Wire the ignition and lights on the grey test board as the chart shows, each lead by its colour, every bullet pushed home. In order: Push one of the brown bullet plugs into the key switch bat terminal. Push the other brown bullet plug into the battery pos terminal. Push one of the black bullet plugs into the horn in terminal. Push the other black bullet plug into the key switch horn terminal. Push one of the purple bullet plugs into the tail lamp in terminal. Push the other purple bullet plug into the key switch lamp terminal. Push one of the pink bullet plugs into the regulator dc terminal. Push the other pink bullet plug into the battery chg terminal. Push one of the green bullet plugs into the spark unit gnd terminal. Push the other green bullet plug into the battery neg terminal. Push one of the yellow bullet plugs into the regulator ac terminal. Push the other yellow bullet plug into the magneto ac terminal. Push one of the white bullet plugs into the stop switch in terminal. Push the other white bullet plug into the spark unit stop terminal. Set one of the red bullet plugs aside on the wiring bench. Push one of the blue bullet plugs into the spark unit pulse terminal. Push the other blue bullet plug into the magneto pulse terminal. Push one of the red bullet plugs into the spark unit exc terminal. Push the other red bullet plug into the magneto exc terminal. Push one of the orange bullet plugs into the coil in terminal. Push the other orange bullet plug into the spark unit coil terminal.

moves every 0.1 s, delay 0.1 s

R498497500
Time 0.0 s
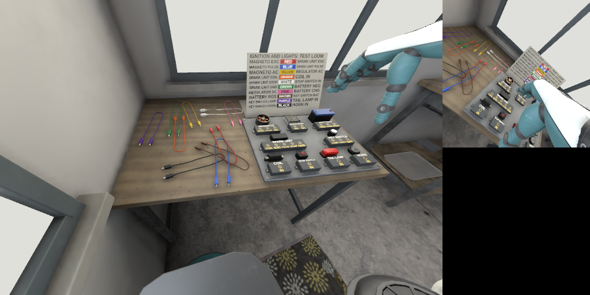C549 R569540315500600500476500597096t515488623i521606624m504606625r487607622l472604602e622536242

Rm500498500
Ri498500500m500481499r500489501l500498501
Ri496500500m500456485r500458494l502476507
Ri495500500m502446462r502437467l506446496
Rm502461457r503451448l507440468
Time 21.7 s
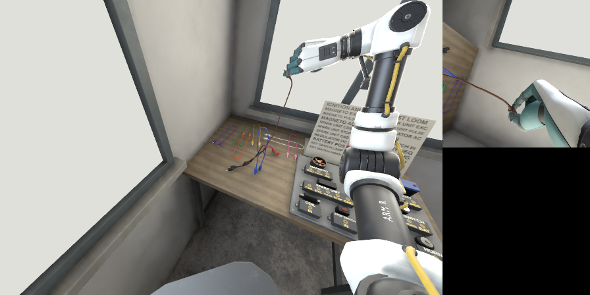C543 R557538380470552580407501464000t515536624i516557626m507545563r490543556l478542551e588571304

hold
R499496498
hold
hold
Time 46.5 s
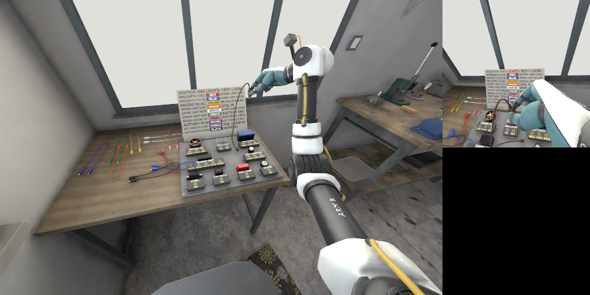C542 R532560392431572498492496600000t517536625i517557627m507545563r490543555l478542550e565585316

R506537486
R506541487
R506547489
R507550492
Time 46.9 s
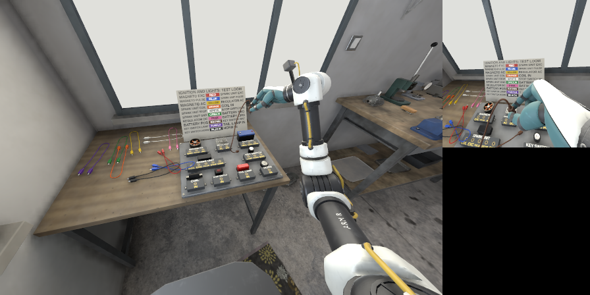C542 R534575386431572498492496600000t517536625i517557627m507545563r490543555l478542550e574597307

R511553496
R517552500499500500500
R526551505498500500500
R533548510498500500500
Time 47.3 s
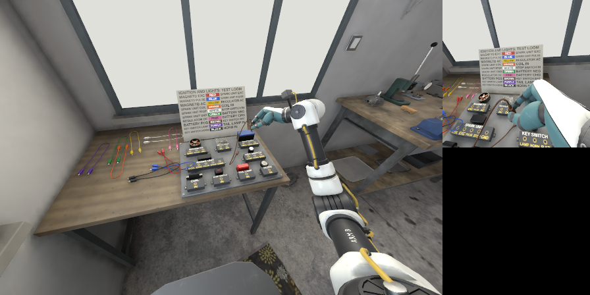C542 R538595384431572497492497600000t517536625i517557627m507545563r490543555l478542550e583606296

R538545514498500500500
R537543515498500500500t502516495i502482493
R531542514t502519493i503479491
R524540511t502521492i503477490
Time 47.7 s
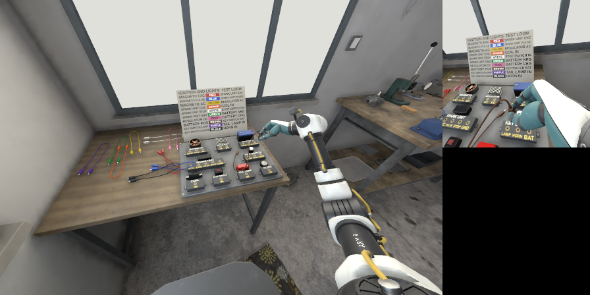C542 R552612388431572495492499600000t517536625i517557627m507545563r490543555l478542550e588606292

R514538508499500500500t503524490i502474488
R508535505t505527488i501472486
R503530504t506528487
R502525503t504521492i504479491m500500499
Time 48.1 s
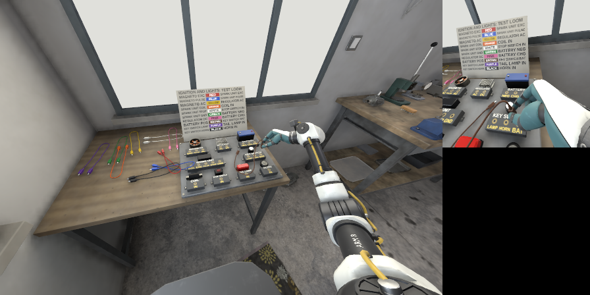C542 R557626390430572494492500600000t516536625i516556626m507545563r490543555l478542550e587607292

R501518503t503513496i502486495
R501513502500501499500t502514495
R501507502
hold
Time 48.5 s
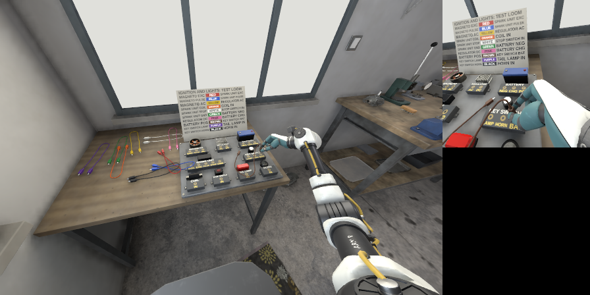C542 R557632390431572495492500600001t517535625i516557626m507545562r490543555l478542550e585609291

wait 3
R502502503
R502503504
R503504506
hold
